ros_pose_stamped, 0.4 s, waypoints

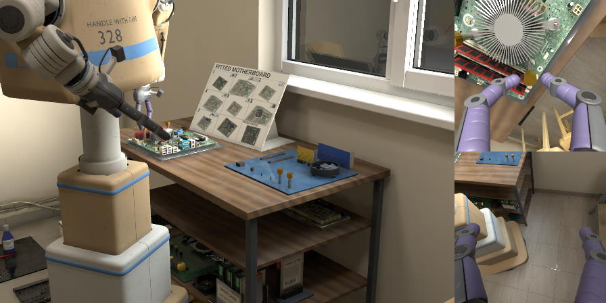R 323 -312 370, 19 74 -65, 93 -35 -12, 126, tips 0 -74 146, 0 74 147. L -241 588 88, 0 0 -100, 5 -100 0, 26, tips 0 22 146, 0 -21 146. Base. Camera 921 -1224 651, -39 87 -30, 91 41 -1
right_pose: {position: {x: 0.3227, y: -0.3117, z: 0.3696}, orientation: {x: -0.760, y: -0.497, z: -0.311, w: 0.281}}
right_gripper: {position: 0.1261}
right_thumb: {thumb_x: 0.0000, thumb_y: -0.0744, thumb_z: 0.1461}
right_index: {index_x: 0.0000, index_y: 0.0736, index_z: 0.1467}
left_pose: {position: {x: -0.2408, y: 0.5878, z: 0.0884}, orientation: {x: 1.000, y: 0.027, z: 0.001, w: 0.001}}
left_gripper: {position: 0.0262}
left_thumb: {thumb_x: 0.0000, thumb_y: 0.0221, thumb_z: 0.1460}
left_index: {index_x: 0.0000, index_y: -0.0207, index_z: 0.1463}
base: {forward: 0.0000, left: 0.0000, turn_left: 0.000}

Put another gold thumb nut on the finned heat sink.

right_pose: {position: {x: 0.3226, y: -0.3117, z: 0.3696}, orientation: {x: -0.760, y: -0.497, z: -0.310, w: 0.282}}
left_pose: {position: {x: -0.2408, y: 0.5866, z: 0.0958}, orientation: {x: 0.979, y: 0.203, z: -0.001, w: 0.003}}
left_gripper: {position: 0.0266}
left_index: {index_x: 0.0000, index_y: -0.0208, index_z: 0.1462}
